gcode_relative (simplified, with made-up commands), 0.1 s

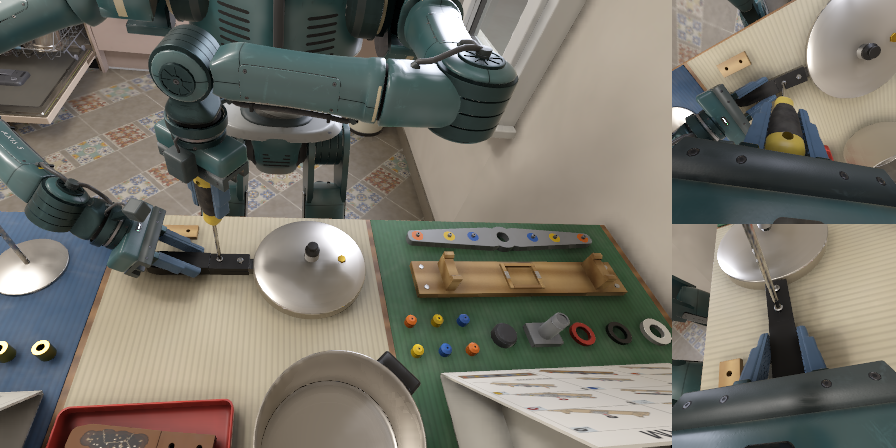R 331 -136 21, 0 78 -63, 100 0 0, 33. L 331 -91 167, 0 0 -100, 60 80 0, 31. Base. Camera 725 3 584, -64 16 -75, 8 99 13

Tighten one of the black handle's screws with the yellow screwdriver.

T1 G91 G1 X0.0 Y0.0 Z0.0 A0.0 B0.0 C0.0 S0.0
T2 G91 G1 X-0.8 Y0.5 Z0.0 A0.0 B0.0 C-12.4 S0.4
